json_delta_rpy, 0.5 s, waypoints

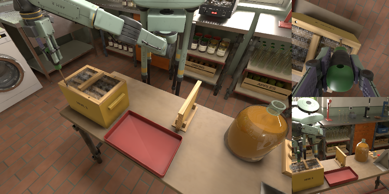R 560 -467 367, 2 0 -100, -6 -100 -1, 31. Base. Camera 1078 -5 686, -70 -9 -71, -12 99 -1

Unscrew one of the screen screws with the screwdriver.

{"arm": {"position": {"x": -0.2, "y": 2.2, "z": -1.9}, "rotation": {"roll": 0.4, "pitch": -0.2, "yaw": 65.5}, "grip": 0.12}, "base": {"forward": 0.0, "left": 0.2, "turn_left": 0.0}}
